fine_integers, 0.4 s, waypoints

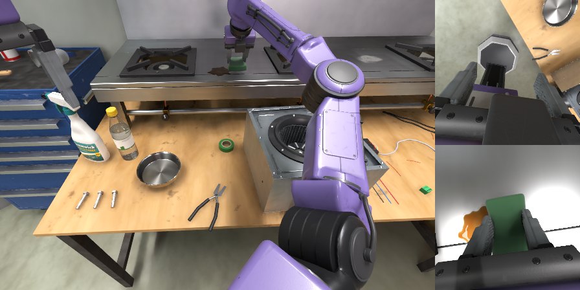R 567 -665 298, 34 -35 -87, -71 -71 1, 47. L 421 -52 441, 0 0 -100, 0 -100 0, 94. Camera 106 -61 585, 49 -53 -69, -74 -68 0
56672,-66537,29827,26416,-10922,6911,4673,42141,-5210,44070,31414,2,17,9400

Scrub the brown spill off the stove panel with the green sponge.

57106,-66754,29662,26360,-10942,7050,4610,42091,-5177,44088,31412,1,10,9400
